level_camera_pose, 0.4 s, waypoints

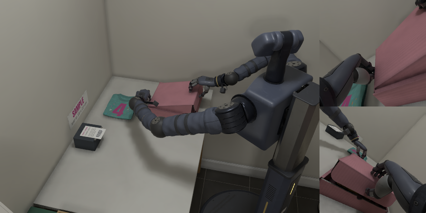R 203 1135 1511, -44 89 14, -85 -46 26, 47, tips 14 15 125, 21 77 125, 4 77 125, -12 78 122, -27 80 109. L -65 1210 1526, 16 89 43, -13 46 -88, 0, tips 14 -44 123, 22 -51 126, 4 -49 124, -13 -51 122, -27 -53 109. Base. Camera 1264, 0 63 77, 100 0 0
R551784628456589514415454526047t500500500i500500500m500500500r500500500l500500500 L484803631516589543487546412000t500500500i500500500m500500500r500500500l500500500 B500500500

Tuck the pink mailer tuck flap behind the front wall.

R549784628455588514416453526032t503508499 L484803632516589543487545412000t503486494i498509496m500503498
